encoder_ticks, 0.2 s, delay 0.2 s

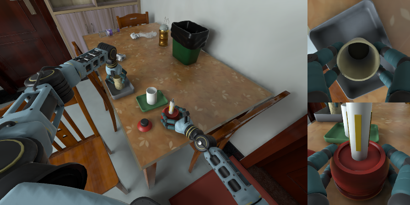R joints 27 11 -56 79 -112 14 -130, 527 139 35, 50 83 -24, 85 -52 0, 67, tips 19 -40 131, 19 43 131, -19 51 131, -19 -49 131. L joints 71 52 -72 49 72 -69 115, 611 516 67, 26 14 -96, 46 -89 0, 44, tips 19 30 131, 19 -30 131, -19 -30 131, -19 29 131. Torso joints 638. Base. Head 26 48. Camera 124 36 576, 60 29 -74, 44 -90 0
2356,2178,1411,2952,769,2205,564,67,19,-40,131,19,43,131,-19,51,131,-19,-49,131,2858,2638,1227,2605,2870,1263,3356,44,19,30,131,19,-30,131,-19,-30,131,-19,29,131,638,0,0,2048,2343,2594

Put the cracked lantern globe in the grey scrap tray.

2356,2177,1408,2949,769,2204,561,52,17,-11,125,26,-5,116,-7,-5,117,-8,6,115,2854,2637,1228,2603,2870,1269,3356,60,19,40,131,19,-40,131,-19,-40,131,-19,39,131,638,0,0,2048,2343,2594
